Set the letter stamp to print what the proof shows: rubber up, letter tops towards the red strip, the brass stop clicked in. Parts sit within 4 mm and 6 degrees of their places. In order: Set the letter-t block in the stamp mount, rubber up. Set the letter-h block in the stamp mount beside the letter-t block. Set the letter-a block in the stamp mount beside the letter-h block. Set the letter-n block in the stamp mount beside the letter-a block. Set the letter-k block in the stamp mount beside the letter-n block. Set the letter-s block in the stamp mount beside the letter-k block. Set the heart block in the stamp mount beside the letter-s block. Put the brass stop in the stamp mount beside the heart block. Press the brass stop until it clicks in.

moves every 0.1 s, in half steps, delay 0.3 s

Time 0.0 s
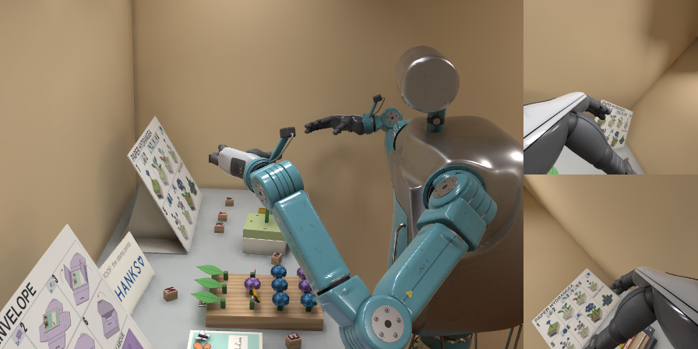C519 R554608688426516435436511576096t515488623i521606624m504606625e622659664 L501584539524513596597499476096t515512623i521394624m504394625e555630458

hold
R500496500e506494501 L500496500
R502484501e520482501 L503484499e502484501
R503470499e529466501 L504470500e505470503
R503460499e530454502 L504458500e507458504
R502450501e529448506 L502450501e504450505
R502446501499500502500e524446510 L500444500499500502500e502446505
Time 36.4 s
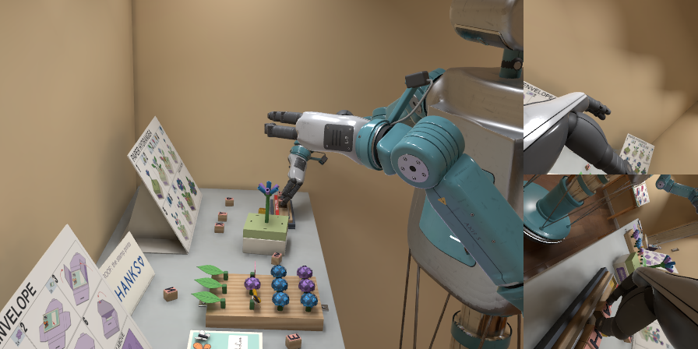C519 R527660672456590500501500400014t515526624i515567626m507543572e596594656 L525548468490513599599499511096t515512623i521394624m504394625e607593416

R500490500
R500476500t500496500i500504500m500500501
R500460500
R486458493499504497500t500495500i500505500
R461468480498512495500t500495500i500505500
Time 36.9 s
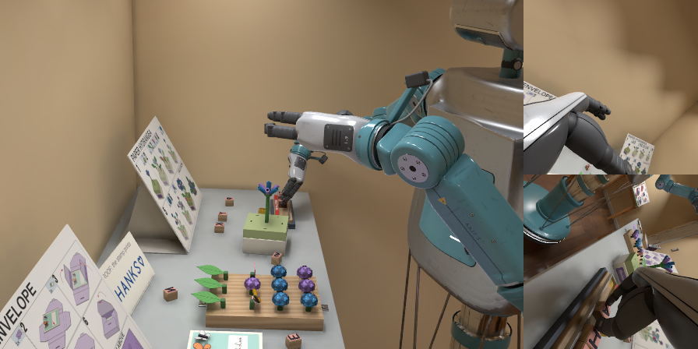C519 R527658672456590500501500400014t515526624i515567625m506543574e597594656 L525548468490513599599499511096t515512623i521394624m504394625e607593416

R437474465496520494500
R420474450495522493500
R416470437494520490500e458488499
R417470426494520490500e455484500
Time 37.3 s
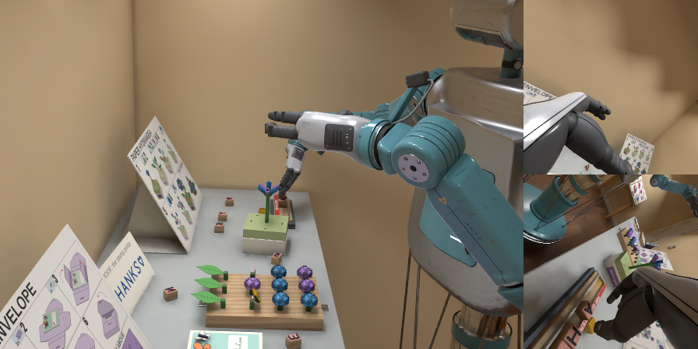C519 R521651670458591502495499400023t515520624i515574625m506543574e596592657 L525548468489513599599499511096t515512623i521394624m504394625e607593416

R422472420493520492500e459488497
R429474414493520492500e462490494
R434476410495520493500
R438478405496518494500
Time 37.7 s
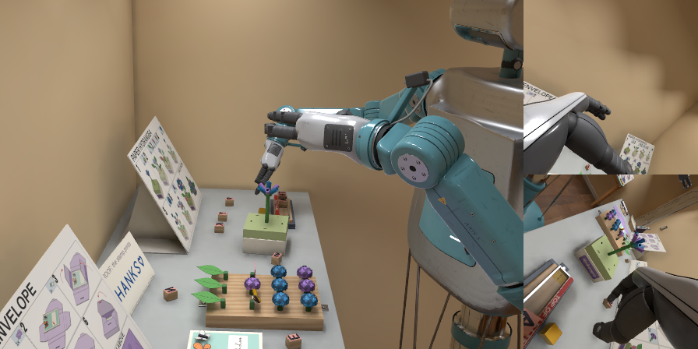C519 R504645655465594504479497402025t515519624i515575625m506543574e587589656 L525548468489513599599499511096t515512623i521394624m504394625e607593416

R443480401496518494500
R448484399496518494500
R453486395496518494500
R456488392497518496500
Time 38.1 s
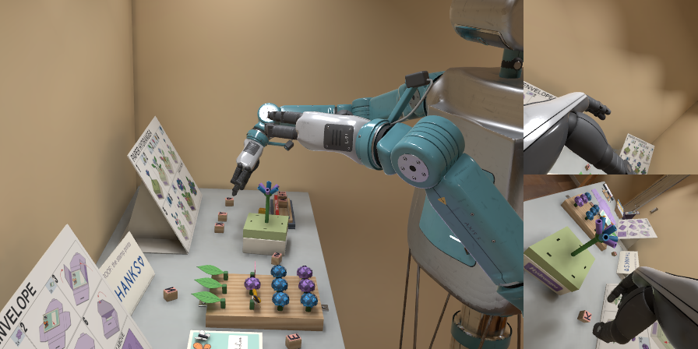C519 R490640636472596506465496406025t515519624i515575625m506543574e578588654 L525548468490513599599499511096t515512623i521394624m504394625e607593416

R461490392499518497500
R465494392499518497500
R466496391499520497500
R470498388501520498500
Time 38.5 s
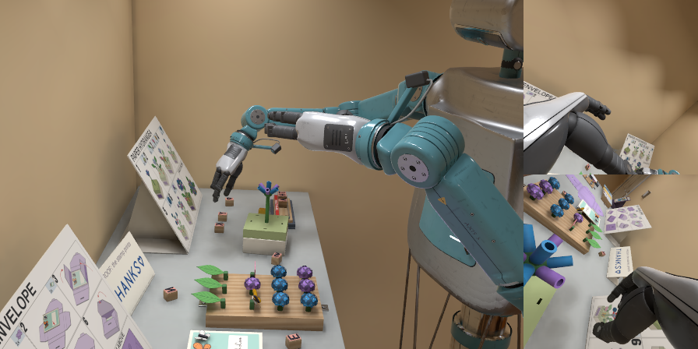C519 R481637613477597508452496412025t515519624i515575625m506543574e568591647 L525548468490513599599499511096t515512623i521394624m504394625e607593416

R473500387503518499500
R474504388503518499500
R476508389502518501500
R476512389504518502500
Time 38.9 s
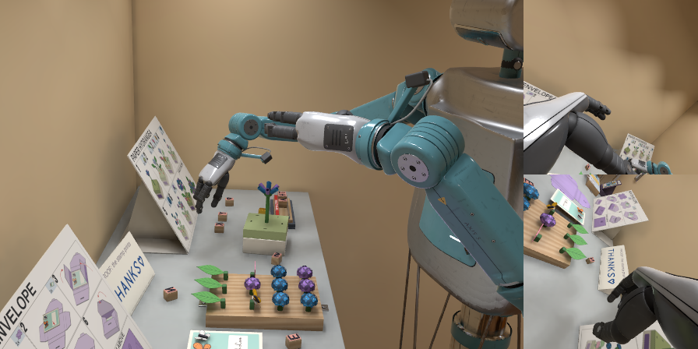C519 R474636589481597512440498420025t515519624i515575625m506543574e558598634 L525548468490513599599499511096t515512623i521394624m504394625e607593416

R478516390504520502500
R479524392504520502500
R478534403503518504500
R480544420503516504500
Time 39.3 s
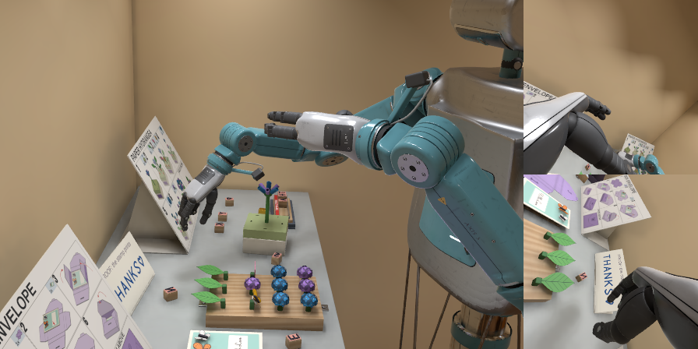C519 R469638565483597517430500429025t515519624i515575625m506543574e549603614 L525548468489513599599499511096t515512623i521394624m504394625e607593416

R484548447502512501500
R490546475502508501500
R494532495
R497516501
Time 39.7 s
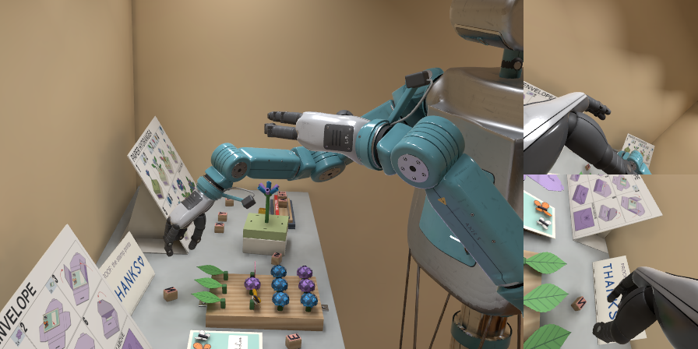C519 R464646546484597521421500439025t515519624i515575625m506543574e545605596 L525548468489513599599499511096t515512623i521394624m504394625e607593416

hold
hold
R495524497
R490546493499502502500t501502500i500498500
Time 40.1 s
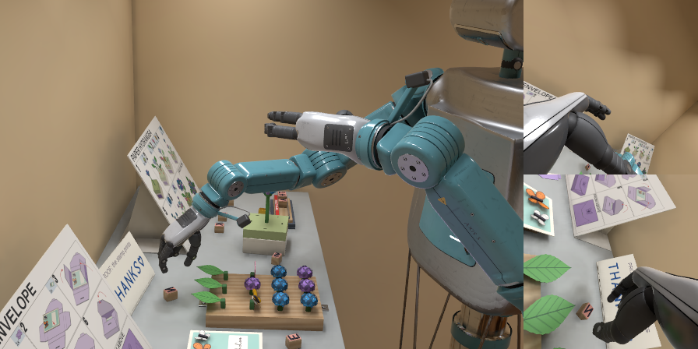C519 R463651544485596522419501441025t515519624i515575625m506543574e546605594 L525548468489513599599499511096t515512623i521394624m504394625e607593416

R488552492t500506499i500496499m500500499
R489548495t500502500i500498500m500501500
R491538500t500505499i500496499m500500499
R496528503t500501500i500499500m500500501
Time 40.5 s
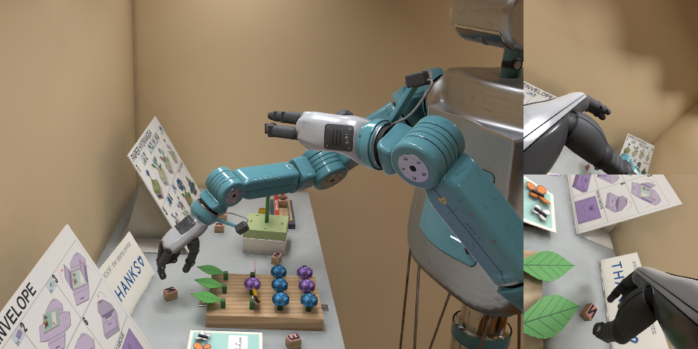C519 R462658543484596522419500442024t515520624i515574625m506543574e546606590 L525548468489513599599499511096t515512623i521394624m504394625e607593416

R498520504t500503500i500496500
R498514504t500502501
Rt500503500
Rt500504500i500496500
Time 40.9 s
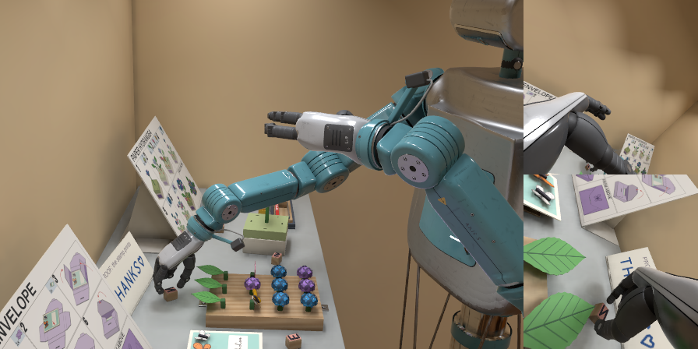C519 R460665543484596522419500442018t515524624i516571625m506543574e546606587 L525548468489513599599499511096t515512623i521394624m504394625e607593416

Rt500504500
Rt500504500i500496500
Rt500501500i500498500
Rt501507498i501493498m500500498
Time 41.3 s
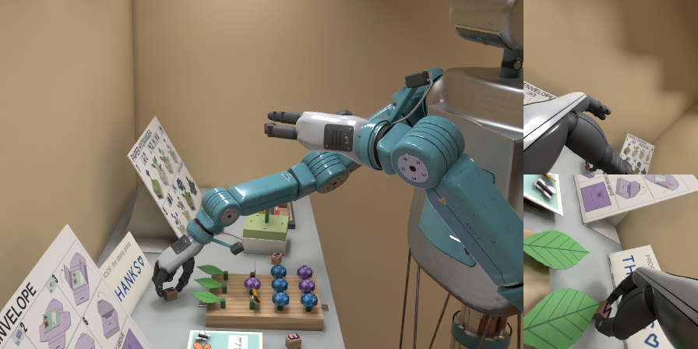C519 R460666543484596522419500442012t515528625i516567625m506543575e546606586 L525548468489513599599499511096t515512623i521394624m504394625e607593416

R500498500t501513496i502487496m500500497
R500480500t501514496i502486496m500500497
R500458500t501515496i502486496m500500497
R504434502m500500497
R508416506i501486496m500500497
R514404516500502500500m500500497
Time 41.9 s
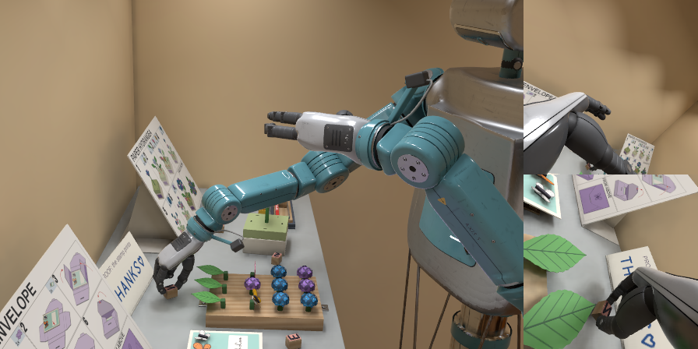C519 R460662543484596522419499442010t515529624i516565625m506543571e546606588 L525548468490513599599499511096t515512623i521394624m504394625e607593416

R520402526
R527404539500504500500m500500497
R533410549
R537418559502504501500m500500497
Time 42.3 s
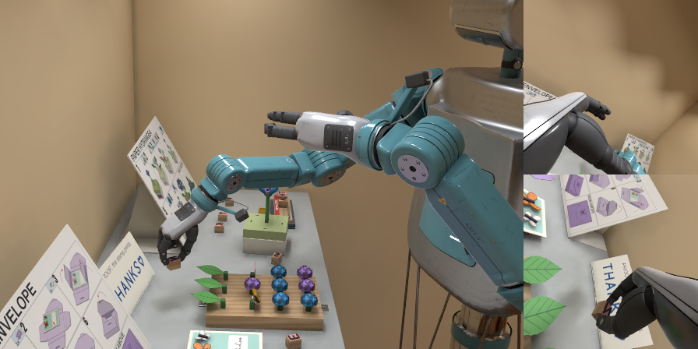C519 R463642547483596522418499442009t515530624i515565625m506543567e545604597 L525548468490513599599499511096t515512623i521394624m504394625e607593416

R541426568501506503500e511484571
R545436575499506502500
R547444580500506500500m500501499
R548454585500506500500
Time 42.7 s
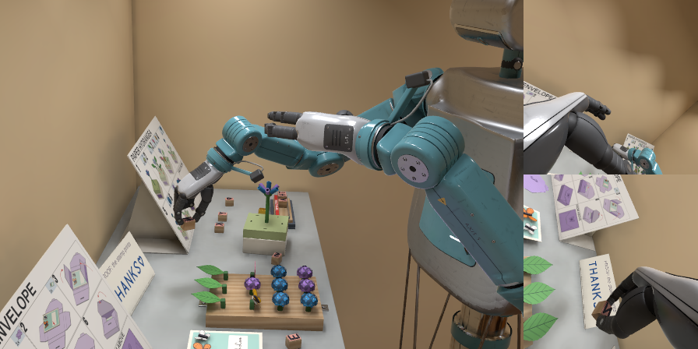C519 R471624559482596522417497445009t515530624i515565625m506544564e547602611 L525548468490513599599499511096t515512623i521394624m504394625e607593416

R549460588500508500500
R549468593500508500500
R550474595500510500500
R550480595499510502500
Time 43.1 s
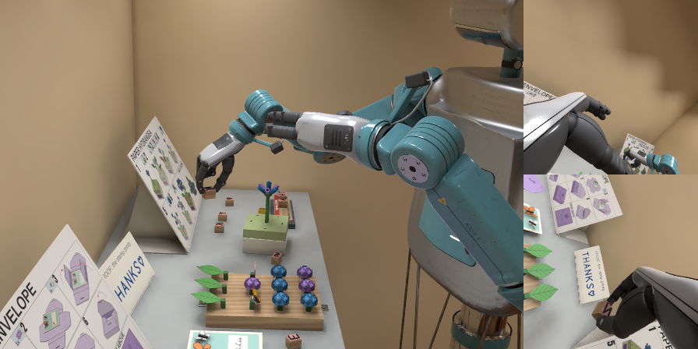C519 R481614577482596523414496449010t515530624i515565625m506544563e554599628 L525548468490513599599499511096t515512623i521394624m504394625e607593416

R552486596499510502500
R551492598500510500500e582464573
R548496594500510500500e584492550
R548502594499512502500e587522527
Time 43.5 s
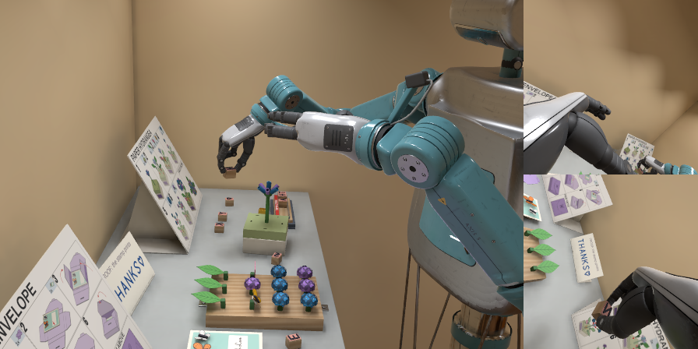C519 R492609597481595523411494455010t515530624i515565625m506544563e568592646 L525548468490513599599499511096t515512623i521394624m504394625e607593416

R549510597499514502500e588542507
R549518597499514502500
R549526597500516500500
R547536596500516500500
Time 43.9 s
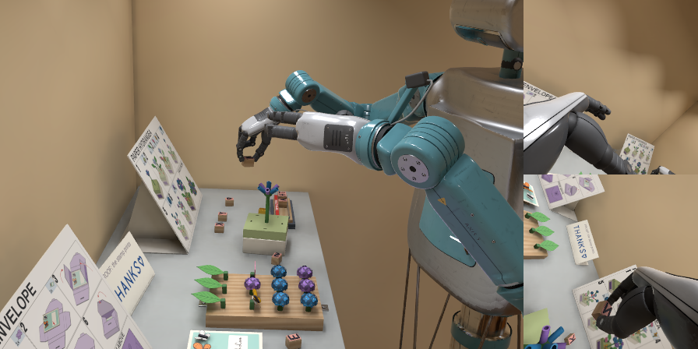C519 R503609618482595524408492462010t515530624i515565625m506544563e587595653 L525548468490513599599499511096t515512623i521394624m504394625e607593416

R545546593499518502500
R544556585499518502500
R542564580499518502500
R540572572499518502500
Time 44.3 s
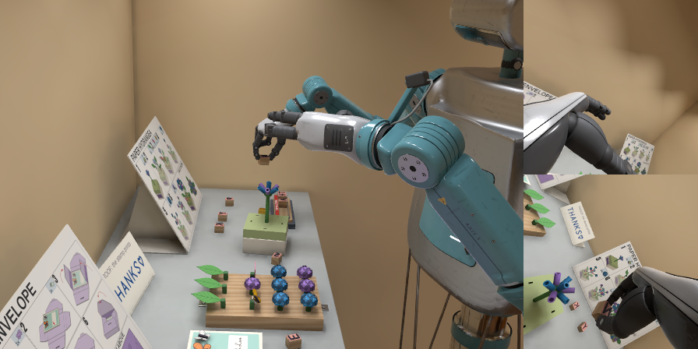C519 R513616638483596524404490473010t515530624i515565625m506544563e605605649 L525548468490513599599499511096t515512623i521394624m504394625e607593416

R537580564499518502500
R532588557499518502500
R527592548499516502500
R523586539501514503500
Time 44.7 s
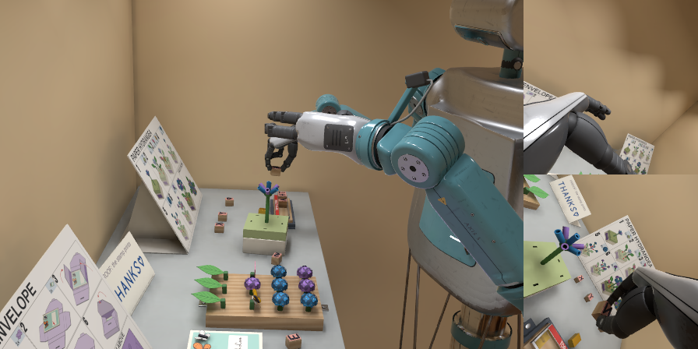C519 R521631654485596525402488486010t515530624i515565625m506544563e619612642 L525548468490513599599499511096t515512623i521394624m504394625e607593416

R517576529501512503500
R510560521499508502500
R504542513500506500500
R501522507
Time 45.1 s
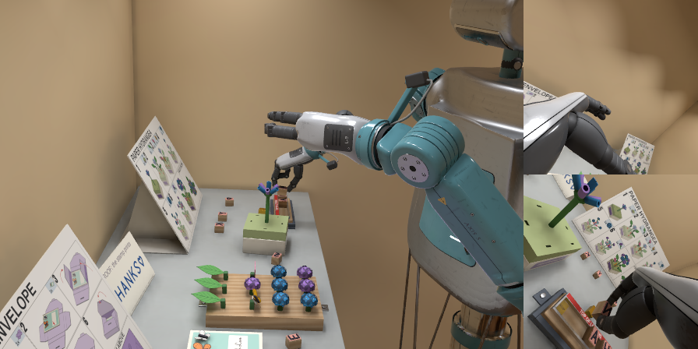C519 R526650663486595526401486496010t515530624i515565625m506544563e625616634 L525548468490513599599499511096t515512623i521394624m504394625e607593416

hold
hold
hold
hold
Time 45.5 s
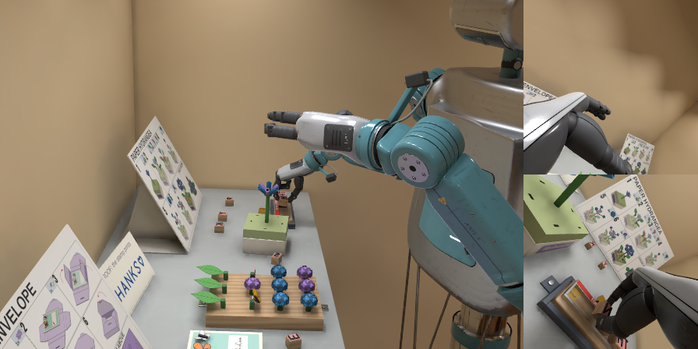C519 R527656665486596526401486499010t515530624i515565625m506544563e625617632 L525548468489513599599499511096t515512623i521394624m504394625e607593416

hold
R501502498
R503506499499500502500
R504510502
R502510505
R503506508501500498500
R504504509500500496500
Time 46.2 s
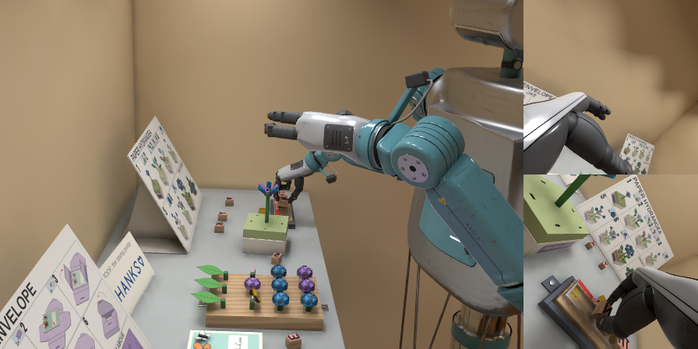C519 R527657665486595526401485499010t515530624i515565625m506544563e626618632 L525548468490513599599499511096t515512623i521394624m504394625e607593416

R502504510501500494500
R499504511500500491500
R499506511500500491500
R497508510500500491500
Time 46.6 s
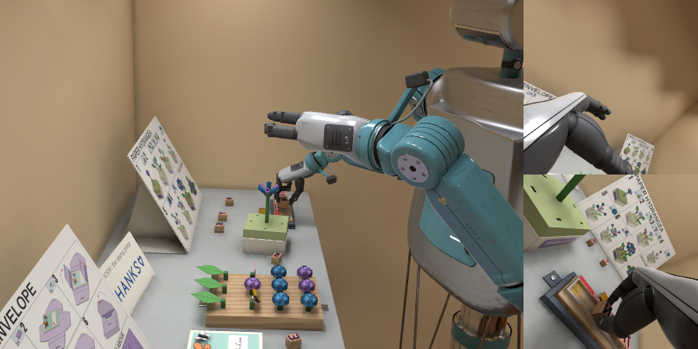C519 R527658666488596526401488499010t515530624i515565625m506544563e625617633 L525548468489513599599499511096t515512623i521394624m504394625e607593416

R496506512501500489500t500513496
R496504512499500488500
R497504510500500491500
R497502510500500496500
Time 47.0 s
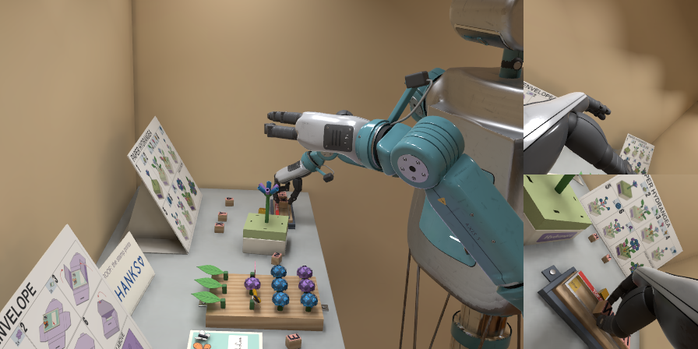C519 R527659669495596527400495499010t515530624i515566625m506544563e621616636 L525548468490513599599499511096t515512623i521394624m504394625e607593416

R499500511
R498498513
R499500511
R500502504
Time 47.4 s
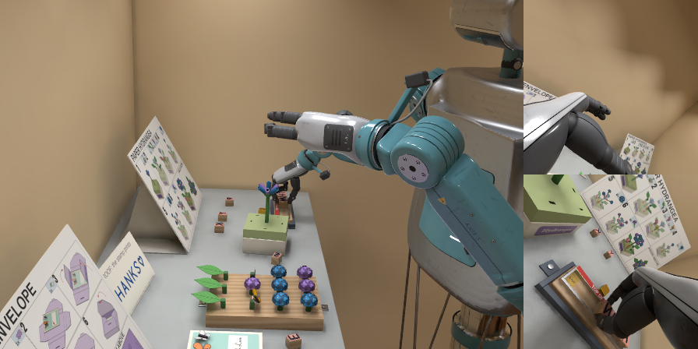C519 R527659671499596526400499499010t515530624i515565625m506544563e619614638 L525548468490513599599499511096t515512623i521394624m504394625e607593416

R500502500t501508498i502491498
R500502500t500501500i500498500
Rt500499500i500501500
Rt500499500i500501500
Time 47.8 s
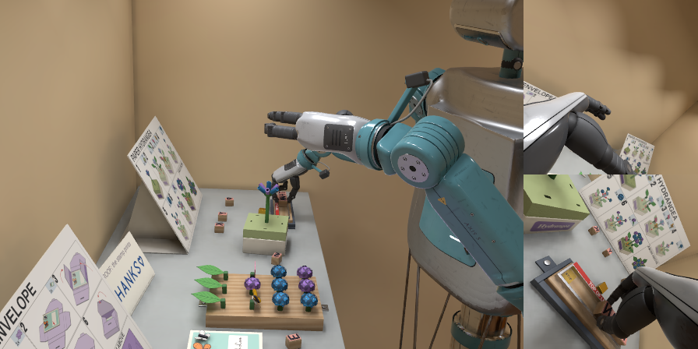C519 R527660672499596526400499499010t515530624i515566625m506544563e619614639 L525548468490513599599499511096t515512623i521394624m504394625e607593416

Rt500498500i500502500
Rt500498500i500502500
Rt500497500i500503500
Rt501497500i500501500m500499504
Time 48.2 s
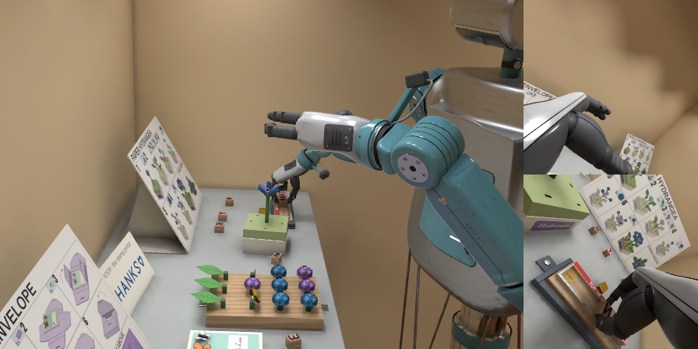C519 R526660672499596526400499499013t514528624i515568626m506544563e619614639 L525548468490513599599499511096t515512623i521394624m504394625e607593416

Ri500501500m500499507
Rt501498500m500499507
Rt500499500m500500506
Rm500500504
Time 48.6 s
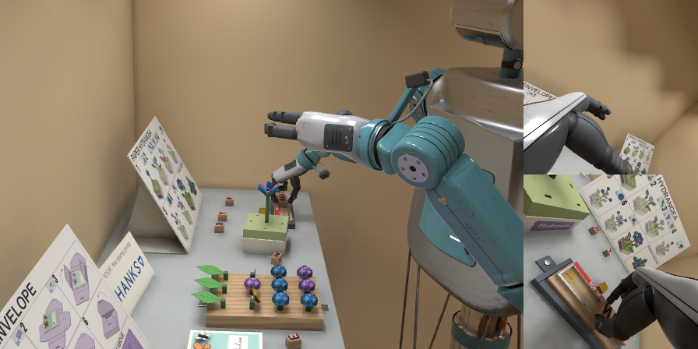C519 R526660672499596526400499499017t515524624i515570626m506543567e619614639 L525548468490513599599499511096t515512623i521394624m504394625e607593416

hold
Rm500500502
hold
R500498500t500496500i500504500
R500492500t500495500
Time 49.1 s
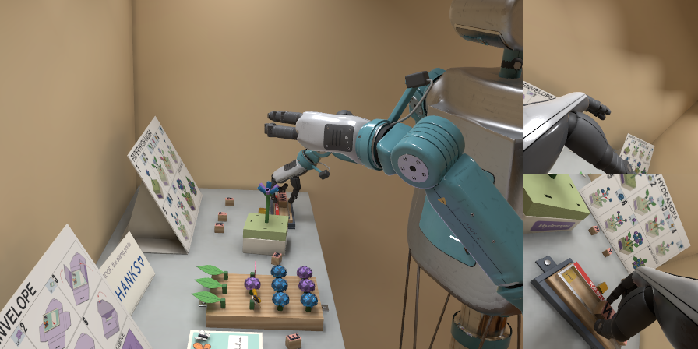C519 R526660672499596526400499499018t515524624i515571626m506543574e619614639 L525548468490513599599499511096t515512623i521394624m504394625e607593416

R500480500
R500464500
R498460499500500504500i500501500
R491474495500498518500
R483488489496496529500
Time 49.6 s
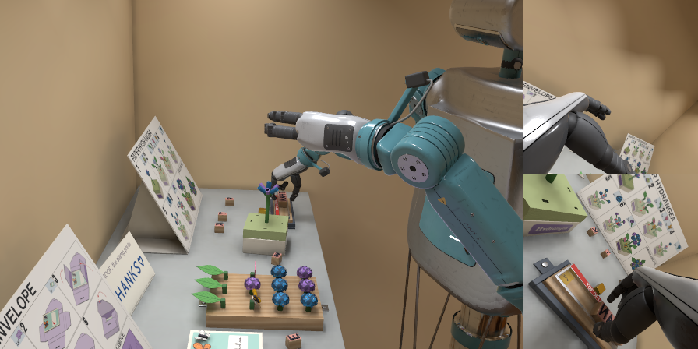C519 R526655672499596526400499499024t515519624i515574626m506543574e619613640 L525548468490513599599499511096t515512623i521394624m504394625e607593416

R466494483486496536500
R451494477477496536500
R441492474469496529500
R437490474462494521500e453510500
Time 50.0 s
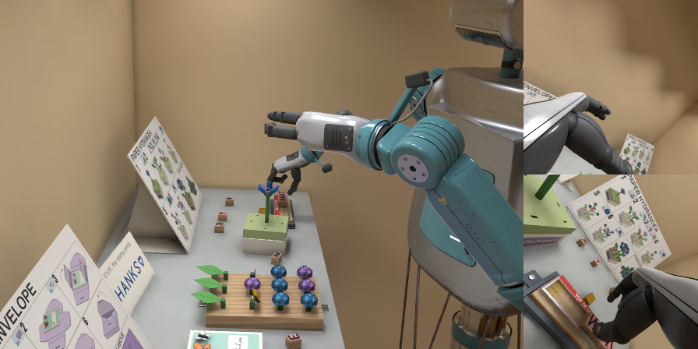C519 R522651670480596522402480497025t515519624i515575626m506543574e621615637 L525548468490513599599499511096t515512623i521394624m504394625e607593416

R433492472458494512500e437504508
R430492471456494502500
R428494470457494492500
R428496470460492482500
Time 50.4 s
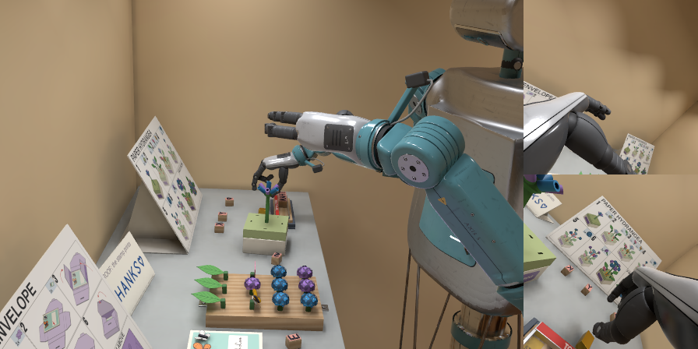C519 R508650663465593495406465502025t515519624i515575626m506543574e612617637 L525548468490513599599499511096t515512623i521394624m504394625e607593416

R431500469466492474500
R435506469473494468500
R445516467481494468500
R459522470487494473500
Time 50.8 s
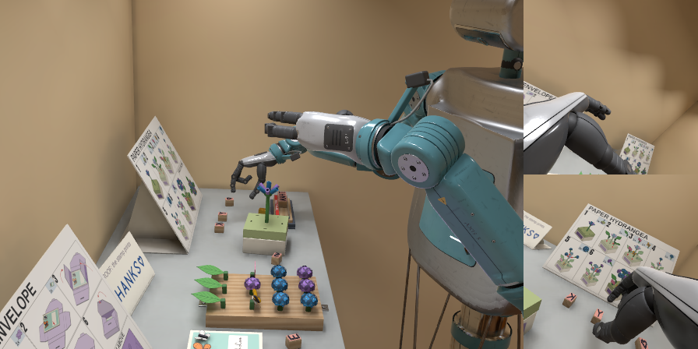C519 R493649655477591466403478505025t515519624i515575626m506543574e591612642 L525548468489513599599499511096t515512623i521394624m504394625e607593416

R476528476494496481500
R490526484498498490500
R497514492
hold
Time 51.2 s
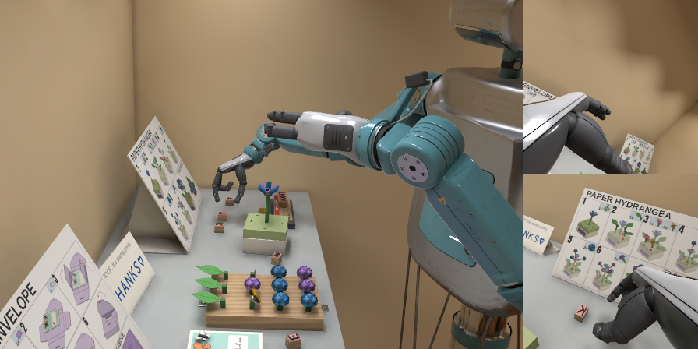C519 R484653648497589455400498503025t515519624i515575626m506543574e573605641 L525548468489513599599499511096t515512623i521394624m504394625e607593416

hold
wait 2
R499500502
hold
hold
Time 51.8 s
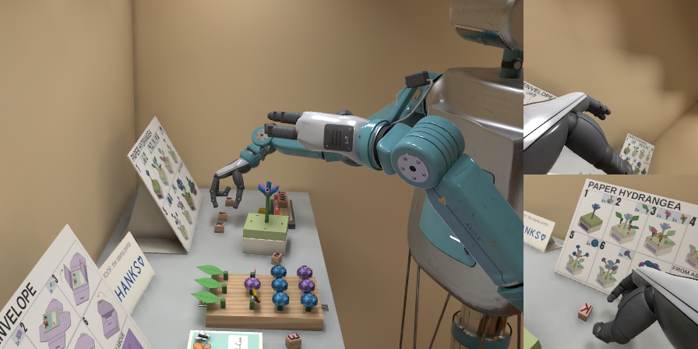C519 R484655647498589455400500502025t515519624i515575626m506543574e572605640 L525548468490513599599499511096t515512623i521394624m504394625e607593416

hold
R493516483
R486532466501500498500t500502500i500497500
R484538460t500505499i500495499m500501499
R487536464t500502500i500498500m500501500
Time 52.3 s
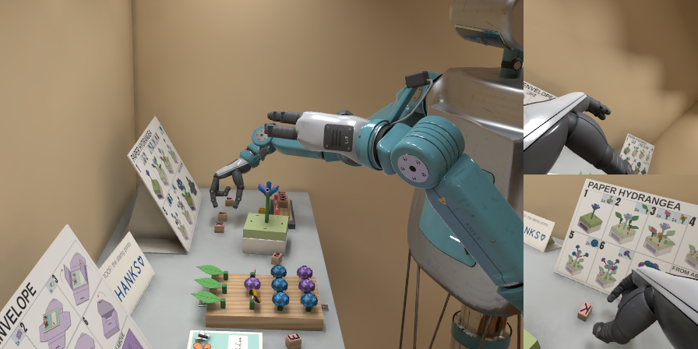C519 R484655647498589455400499503025t515519624i515575626m506543574e572605639 L525548468490513599599499511096t515512623i521394624m504394625e607593416

R491532473t500504499i500495499
R495524484t500501500i500498500m500500501
R498518490t500503500i500496500
R501512494i500497501
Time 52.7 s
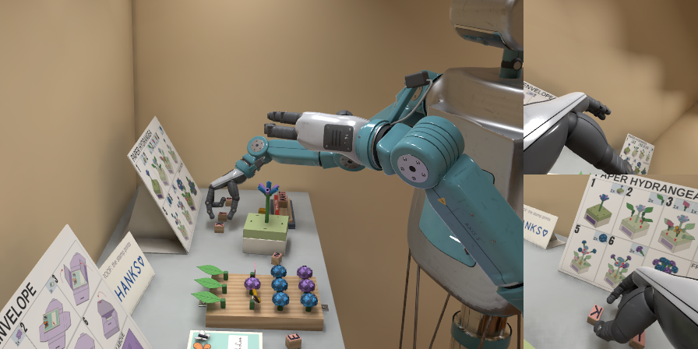C519 R481663639499589455400500502021t515522624i515572625m506544574e569608634 L525548468490513599599499511096t515512623i521394624m504394625e607593416

Rt500503500i500496500
R500502500t500503501i500495500
Rt500503501i500494500
Rt500504500i500497500
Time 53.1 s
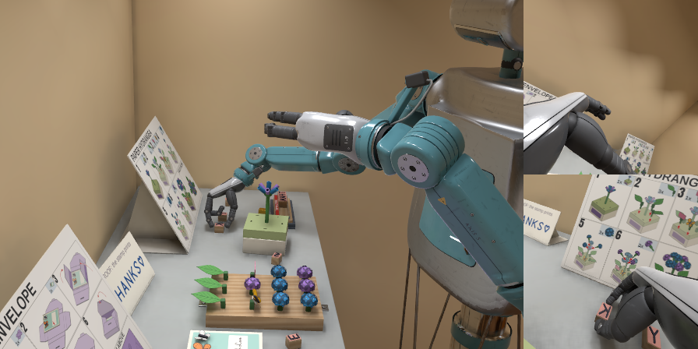C519 R480667637499590455400500502016t515525624i516568626m506544574e569609633 L525548468490513599599499511096t515512623i521394624m504394625e607593416

Ri500497499m500500499
Rt500510497i501491497m500500497
R500496500t501515496i502485495
R503482504t501515496m500500497
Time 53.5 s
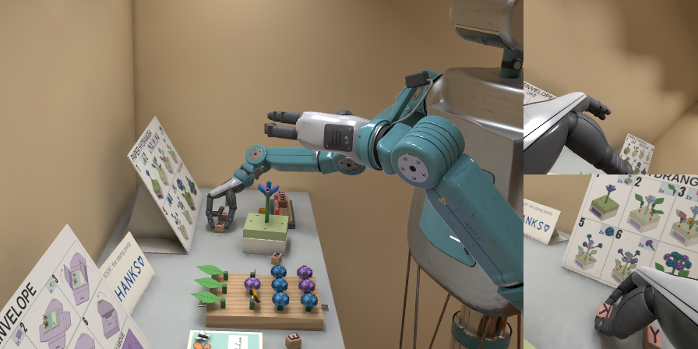C519 R480667637499590455400500502012t515526625i515564626m506544574e569609633 L525548468489513599599499511096t515512623i521394624m504394625e607593416

R506464510t501516496i502484495m500500497
R519448521501500503500m500500497
R533440528500498504500m500500497
R554446535500498504500m500500497
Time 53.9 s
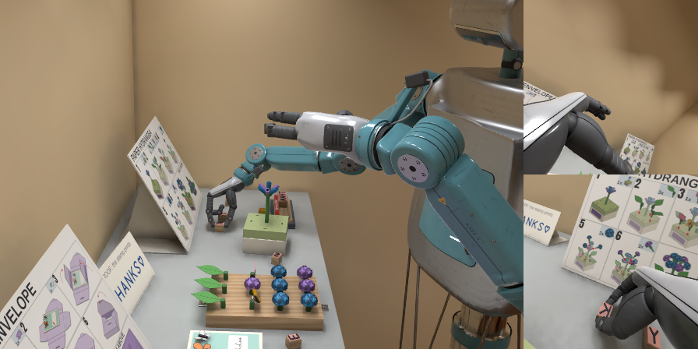C519 R481664638499590456400500502011t515528624i515563625m507544571e571609635 L525548468490513599599499511096t515512623i521394624m504394625e607593416

R572456539499498506500
R582468542499498506500m500500497
R584476543499498506500
R586484542499498506500m500500497
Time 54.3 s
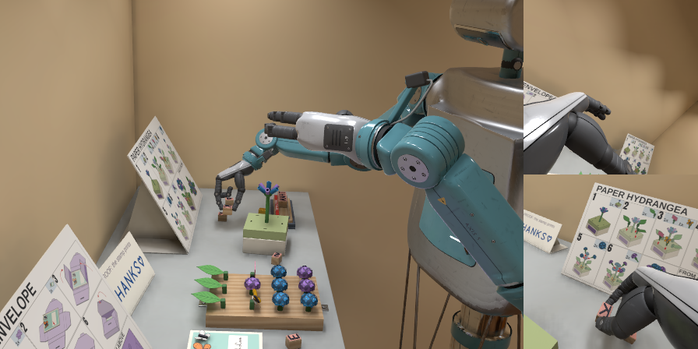C519 R489653644496590456400497502011t515528624i515563625m507544567e584608643 L525548468490513599599499511096t515512623i521394624m504394625e607593416

R588490543499498506500
R587498545499498506500
R583506545499498506500
R569522540500498504500
